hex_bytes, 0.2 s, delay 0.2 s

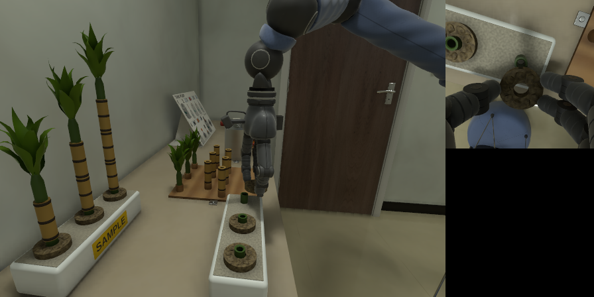R 81 228 490, 0 100 -1, -9 0 100, 45, tips 0 -34 176, 15 33 178, -15 33 177. Base. Camera 344, 0 29 96, 100 -1 0

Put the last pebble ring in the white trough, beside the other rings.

8847F882B800800800CD9800800800800800800800800800800800800
